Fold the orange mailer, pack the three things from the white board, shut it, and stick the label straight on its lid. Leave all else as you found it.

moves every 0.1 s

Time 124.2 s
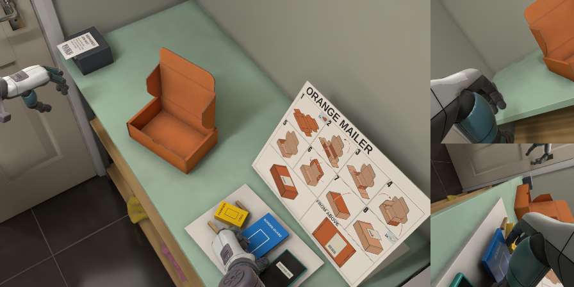C555 R520776369550575544435499576055t521507653i521611654m508554593e456701236 L384759476521594527441534427045t521475653i530410654m506409655e247740412

R500499500t500504500
Ri500496500
Rt500504500i500497500
Rt500502500i500499500
Rt500506500i500495500m500500497
R500499500t500510500i501490500m500499496
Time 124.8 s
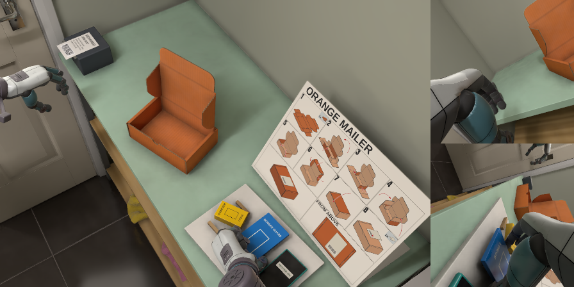C555 R520776369550574544435499576049t521510653i521606655m508554592e456701236 L384759476521594527441534427045t521475653i530410654m506409655e247740412

R499496499
R498492498t501511500i501489500m500500496
R496489497t501511499m500500496
R494488495500499500500i501489499m500500496
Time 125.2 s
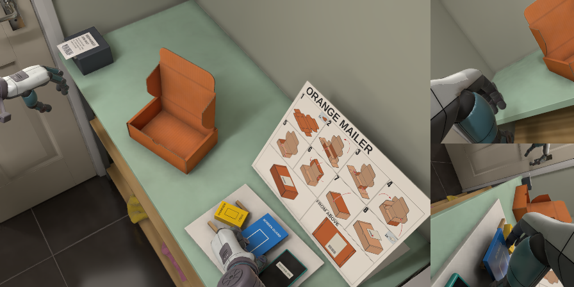C555 R519774368550575544435499576047t522512654i521605655m508554587e456699234 L384759476521594527441534427045t521475653i530410654m506409655e247740412

R492487494m500500496
R493487494
R495490496m500500496
hold
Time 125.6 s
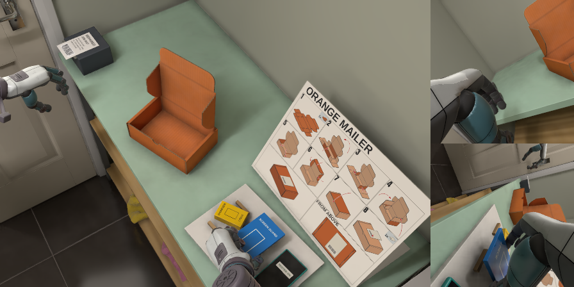C555 R516769366550574544435499576047t522511653i522604654m508554583e457694230 L384759476521594527441534427045t521475653i530410654m506409655e247740412

Rm500501497
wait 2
Rm500501499
hold
R500499500
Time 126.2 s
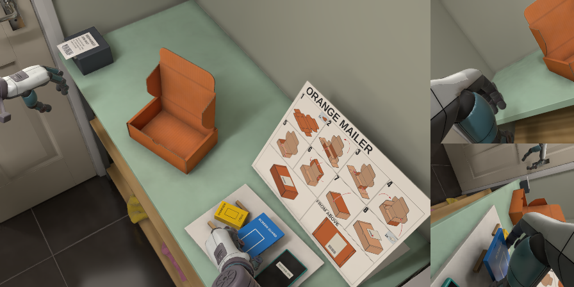C555 R516769366550574544434499576048t522511653i522604654m508556579e457694230 L384759476521594527441534427045t521475653i530410654m506409655e247740412

hold
hold
hold
R500483500
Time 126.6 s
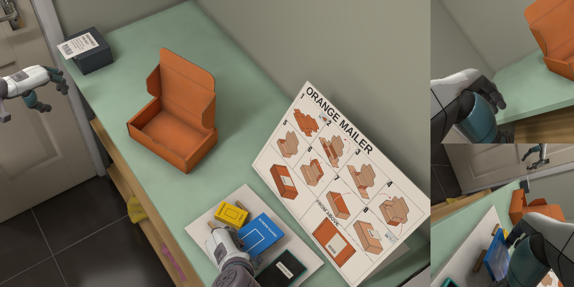C555 R516768366550575544434499576048t522511653i522604654m508556579e457694230 L384759476521594527441534427045t521475653i530410654m506409655e247740412

R499466501
R498457504500501500500e509473492
R492467508500503500500e509477495
R487479515500507500500
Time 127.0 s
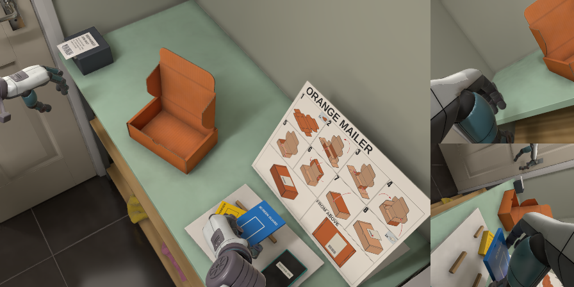C555 R515754368552574542437500578048t522511653i522604654m508556579e460685227 L384759476521594527441534427045t521475653i530410654m506409655e247740412

R481490520500511500500
R478494524500513500500
R476496526501513500500e494524511
R476499527501513500500e485545515
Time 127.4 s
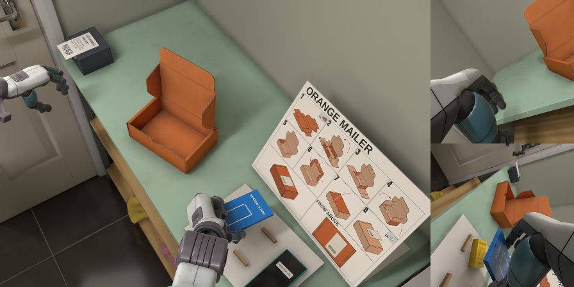C555 R507752376558574534449500586048t522511653i522604654m508556579e460687230 L384759476521594527441534427045t521475653i530410654m506409655e247740412

R475500528500514500500e478558521
R472501531500517500500e473566530
R469499536500519500500e469570541
R467500537500520500500
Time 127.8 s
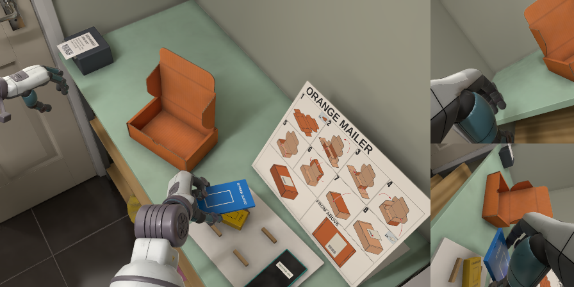C555 R495752389564575519473499596048t522511653i522604654m508556579e451712241 L384759476521594527441534427045t521475653i530410654m506409655e247740412

R467500538499520499500
R468499538499520499500
R467500538499520499500
R467501538500519499500t499511500
